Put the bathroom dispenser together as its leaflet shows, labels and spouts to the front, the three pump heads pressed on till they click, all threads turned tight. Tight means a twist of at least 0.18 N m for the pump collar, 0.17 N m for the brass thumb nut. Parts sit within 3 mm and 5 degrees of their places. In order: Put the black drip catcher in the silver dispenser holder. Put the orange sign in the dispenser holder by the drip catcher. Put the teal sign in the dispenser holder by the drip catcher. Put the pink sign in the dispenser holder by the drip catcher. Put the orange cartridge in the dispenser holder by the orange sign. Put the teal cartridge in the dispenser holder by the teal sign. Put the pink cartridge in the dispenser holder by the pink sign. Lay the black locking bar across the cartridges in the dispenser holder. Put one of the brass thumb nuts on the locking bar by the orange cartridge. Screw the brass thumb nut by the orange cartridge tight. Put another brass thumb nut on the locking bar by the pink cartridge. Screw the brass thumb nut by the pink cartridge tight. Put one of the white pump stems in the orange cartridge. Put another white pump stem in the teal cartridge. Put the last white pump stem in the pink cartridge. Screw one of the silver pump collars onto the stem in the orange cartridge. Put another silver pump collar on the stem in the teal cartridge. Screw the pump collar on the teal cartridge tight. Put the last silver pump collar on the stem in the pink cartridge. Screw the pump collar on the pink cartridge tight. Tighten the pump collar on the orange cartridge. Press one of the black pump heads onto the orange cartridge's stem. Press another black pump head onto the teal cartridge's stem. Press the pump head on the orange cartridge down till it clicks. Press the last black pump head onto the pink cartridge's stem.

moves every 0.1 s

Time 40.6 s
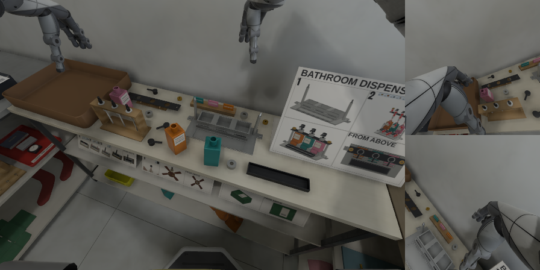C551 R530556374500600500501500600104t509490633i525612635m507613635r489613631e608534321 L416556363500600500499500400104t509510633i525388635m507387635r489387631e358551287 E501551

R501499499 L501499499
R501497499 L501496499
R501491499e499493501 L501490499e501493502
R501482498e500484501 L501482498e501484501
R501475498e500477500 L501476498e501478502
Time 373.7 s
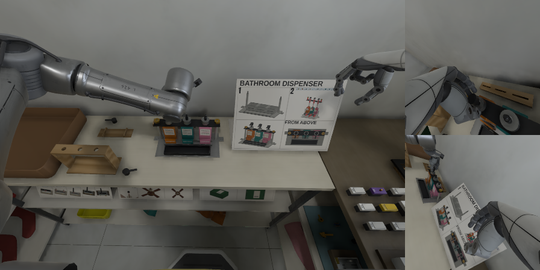C551 R605580353500600500444500583036t514524634i526577636m507577635r489543571e648515251 L464623377499600504578503438036t514476634i526424635m507424635r489455565e405546329 E501551

L499499499t500501500i500497500r501501505
Lr500502504
Lr500501503
hold
hold
L499487499
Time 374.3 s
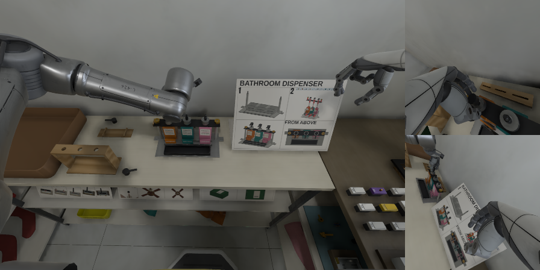C551 R605580353500600500444500583036t514524634i526577636m507577635r489543571e648515251 L464623377499600504578503438040t514477634i526421635m507421636r489457571e405546329 E501551

L497474497500501500500
L491464490499505501500
L483465482498510501500e476473487
L474486473497514502500
L468510468496517503500
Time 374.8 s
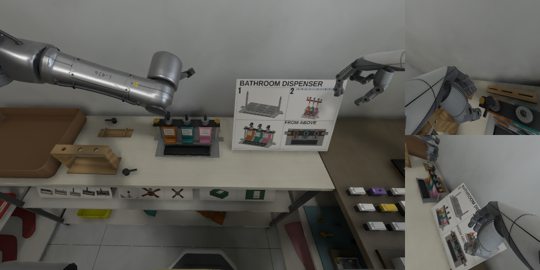C551 R605580353500600500444500583036t514524634i526577636m507577635r489543571e648515251 L459609372499600503571503430040t514477634i526421635m507421636r489457571e394536324 E501551

L468527467495518504500
L470533469496517504500
L471535470496516504500
L471535469497516504500e471513478
L471534468498517504500e472513476
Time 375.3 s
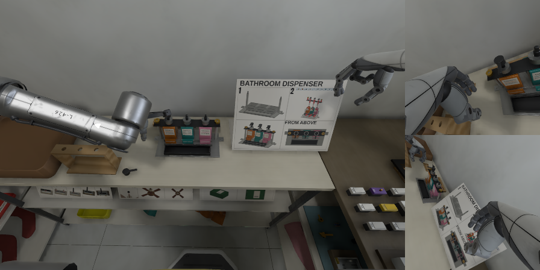C551 R605580353500600500444500583036t514524634i526577636m507577635r489543571e649515251 L442627353490599497542502409040t514477634i526421635m507421636r489457571e377543312 E501551

L471534468498517504500e473514475
L471534469497516504500e475515474
Re500502503 L472534470498515504500e477514474
Re500501504 L476532474499513503500e482512477
L480528478499511502500
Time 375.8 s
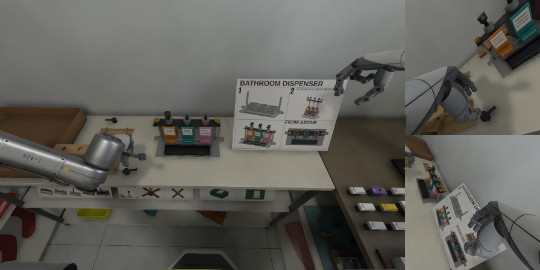C551 R605580353500600500444500583036t514524634i526577636m507577635r489543571e649515251 L427645338481598498514501401040t514477634i526421635m507421636r489457571e365550298 E501551

L486521485499508502500
L491514490500505501500
L496507495
hold
hold
hold
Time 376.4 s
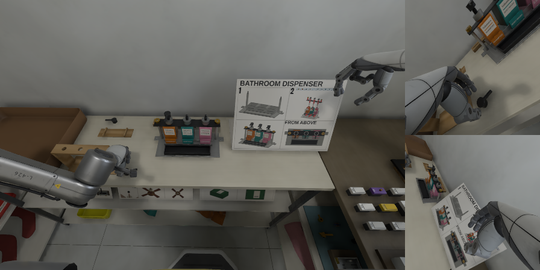C551 R605580353500600500444500583036t514524634i526577636m507577635r489543571e649515251 L423652333479598499506500400040t514477634i526421635m507421636r489457571e362553294 E501551

hold
hold
L501500500
hold
L500499499
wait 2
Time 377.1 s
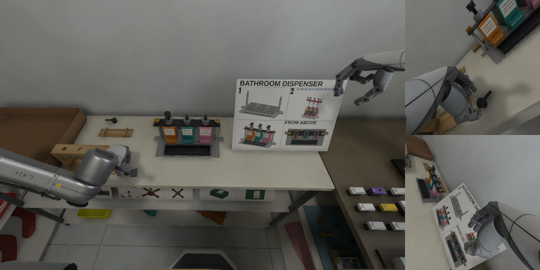C551 R605580353500600500444500583036t514524634i526577636m507577635r489543571e649515251 L423652334479598499506500400040t514477634i526421635m507421636r489457571e362553294 E501551

L499506498
L499512498
L500513499
L500511499
L500509498
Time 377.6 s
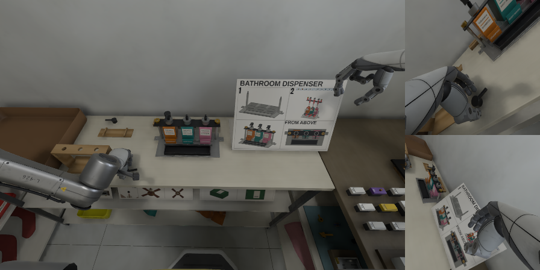C551 R605580353500600500444500583036t514524634i526577636m507577635r489543571e649515251 L424657333479598499506500400040t514477634i526421635m507421636r489457571e363557295 E501551

L499506499e504503504
L499503499
hold
hold
Lt500497500i500503500m500504499
Lt501496500i500504500m500506499
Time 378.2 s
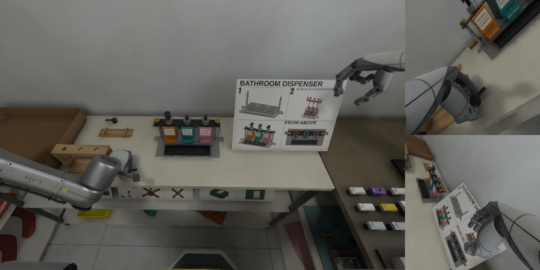C551 R605580353500600500444500583036t514524634i526577636m507577635r489543571e649515251 L423659333479598499506500400037t514476634i526423635m507423635r489457571e364558296 E501551

Lt501496500i500504500m500505500
Lt501496500i500504500m500504500
Li500504500m500504500
Lt500497500i500504500m500505500
Lt501497500i500504500m500504500
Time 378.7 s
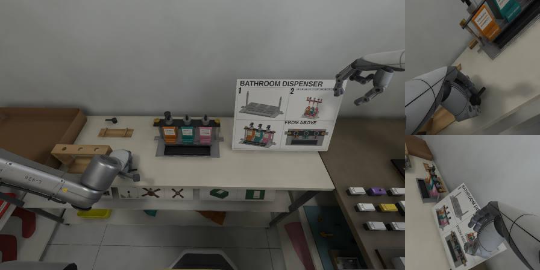C551 R605580353500600500444500583036t514524634i526577636m507577635r489543571e649515251 L423659333479598499506500400025t515471634i526429635m507431635r489457571e364558296 E501551

Lt501497500i500504500m500504500
Lt501496500i500505500m500505500
Lt500501500i500505500m500499500
Li500505500m500499500
Li500505500
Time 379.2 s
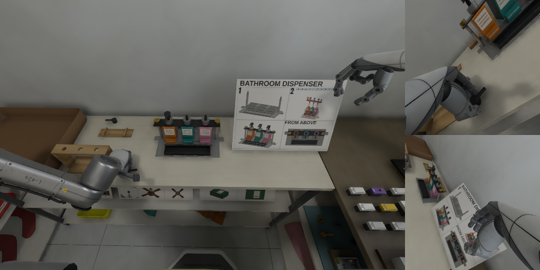C551 R605580353500600500444500583036t514524634i526577636m507577635r489543571e649515251 L423659333479598499506501400022t515471634i526435636m507432635r489457571e364558296 E501551

Lt501494499i500501499m500503499
Lt501486497i499504498m500507498r500500497
Lt502479494i498507497m500509496
Lt502480494i498509497m499509496r500500497
Lt502481494i498510497m499509496r500500497
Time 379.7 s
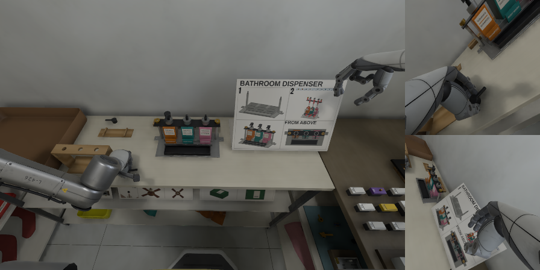C551 R605580353500600500444500583036t514524634i526577636m507577635r489543571e649515251 L423659333479598499506500400017t516467634i525435635m507434635r489457568e364558296 E501551

Lt501482495r500500497
Lt501482495r500500497
Lt501482495r500499497
Lt501482495r500499497
Lt501482494r500499497
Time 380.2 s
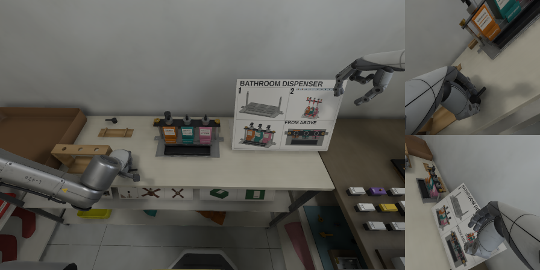C551 R605580353500600500444500583036t514524634i526577636m507577635r489543571e649515251 L423659333479598499506500400017t516467634i525435635m506434635r489456563e364558296 E501551

Lt501482494
L499500499t501482494r500499498
Lt501482495
Lt501482495r500498499
Lt501482495
Lt500482494
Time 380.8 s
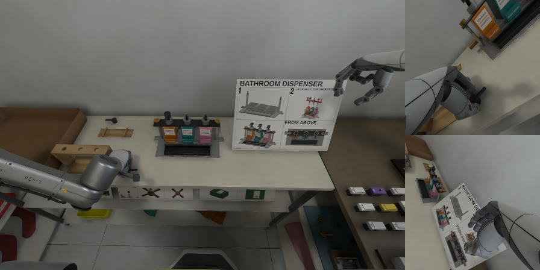C551 R605580353500600500444500583036t514524634i526577636m507577635r489543571e649515251 L423659333479598499506500400017t516467634i525435635m506434635r489453560e364558296 E501551

L499499499t500482494
L500493500500501500500t500482494
L503485501500502500500t500482494
L510475506500504500500t500482495
L517468511500505500500t500482495e504478509
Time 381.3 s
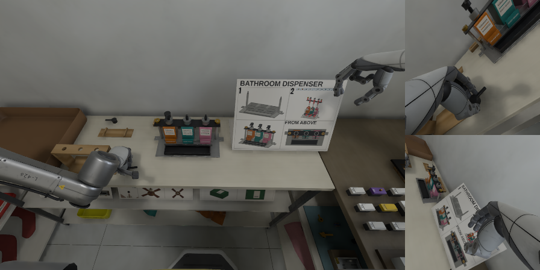C551 R605580353500600500444500583036t514524634i526577636m507577635r489543571e649515251 L425653335479598500502500400017t516467634i525435635m506434635r489453560e363555296 E501551

L524461516500506500500t500482495e510475516
L529457520500506500500t500482494e513473518
L532455522500505500500t500482494e517473520
L532455522500505500500t500482494e520473520
L533456522500507500500t499482494e519472518
